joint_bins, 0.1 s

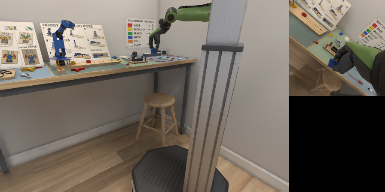R joints -33 32 127 -58 43, 321 -293 907, 4 -2 -100, 96 -29 5, 15, tips 15 32 124, 24 62 125, 6 61 125, -10 43 56. Torso joints 843. Base. Camera -160 652 990, 47 -80 -37, -86 -51 0

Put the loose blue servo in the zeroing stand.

126 130 129 129 130 1 128 128 128 128 128 128 128 128 128 128 128 128 128 139 128 126
